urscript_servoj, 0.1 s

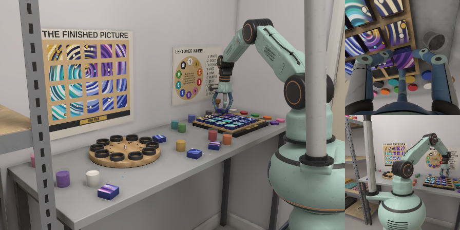R joints 43 47 70 6 58 13, 445 -421 915, 0 1 -100, 53 -85 -1, 49, tips 0 -32 146, 28 16 146, -28 16 147. Torso joints 279. Base. Camera -167 1119 1297, 50 -83 -25, -85 -52 2
servoj([0.7428, 0.8242, 1.2168, 0.1127, 1.0161, 0.2185])
rq_move(167)
set_thumb([0.000, -0.032, 0.146])
set_index([0.028, 0.016, 0.146])
set_middle([-0.028, 0.016, 0.147])
set_torso([0.279])
set_base([0.000, 0.000, 0.0000])

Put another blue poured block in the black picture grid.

servoj([0.7440, 0.8333, 1.2082, 0.1098, 1.0108, 0.2195])
rq_move(194)
set_thumb([0.000, -0.026, 0.145])
set_index([0.022, 0.011, 0.144])
set_middle([-0.022, 0.010, 0.145])
